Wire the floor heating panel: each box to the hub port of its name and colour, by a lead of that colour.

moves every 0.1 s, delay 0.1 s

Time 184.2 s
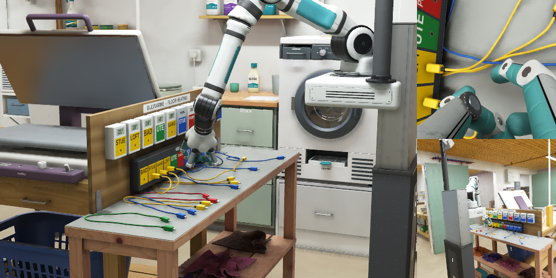C510 R491618794488580559516560421039t500528600i520494647m516522608r484522608l480494646e546479773

R509499491499519499500
R508498491499519500500
R507498492499519500500
R507499492499519500500
R506500491499519500500
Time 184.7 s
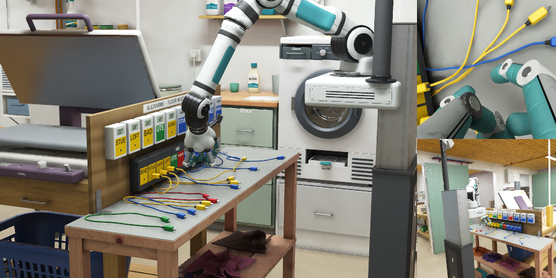C510 R496617789510581558488559420039t500528601i519494647m516522608r484522608l480494646e544483771

R506500491500519500500
R505500491500519501500
R505500491499519501500
R505500491499519500500
R504500491499519500500
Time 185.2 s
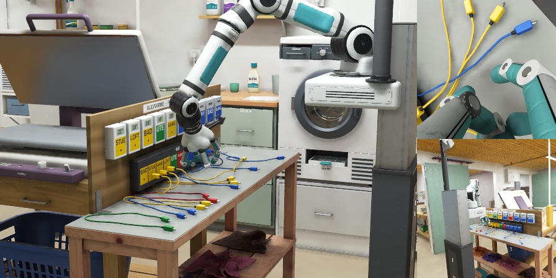C510 R499617783529581551460558429039t500528600i519494647m516522608r484522608l480494646e542487772

R504501491499519500500
R503501491500519500500
R503502492500519501500
R502502491499519501500
R502501491499520501500
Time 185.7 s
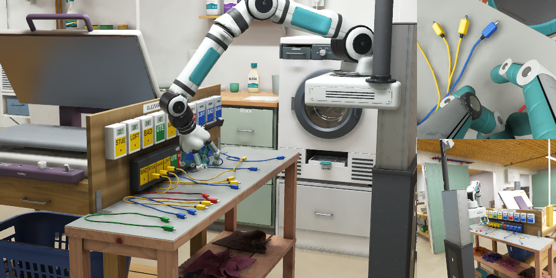C510 R501617778544582537438558447039t500528600i519494647m516522608r484522608l480494646e539491774

R502502492499520500500
R502502492500519500500
R501503492500519501500
R500502492499519501500
R500503492499519501500
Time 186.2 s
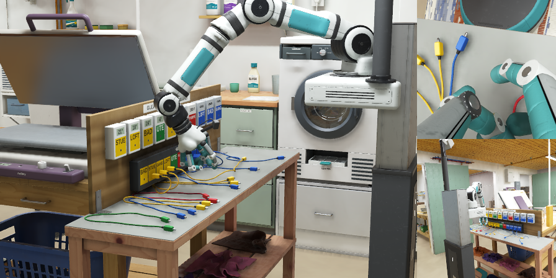C510 R501618772553582519422557472039t500528600i519494647m516522608r484522608l480494646e537494778

R500503492500519501500
R500503493500519500500
R499504494499519500500
R499505494499519501500
R498504493500519501500
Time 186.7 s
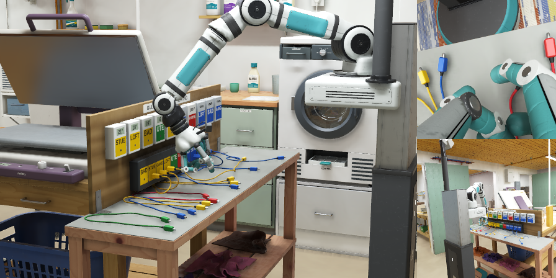C510 R500620767556583499417556501039t500528600i519494647m516522608r484522608l480494646e536496782

R498504494500519501500
R498505494500519501500
R498505495500519501500
R498505496500519501500
R498506496500519501500
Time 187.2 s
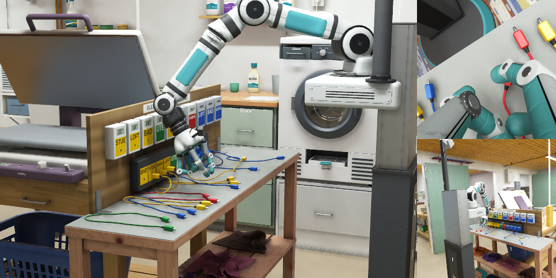C510 R499622763551584480422555530039t500528600i519494647m516522608r484522608l480494646e535495786

R498507497500519501500
R498507498500519501500
R497507499500519500500
R497507499500519500500
R498508500500519501500
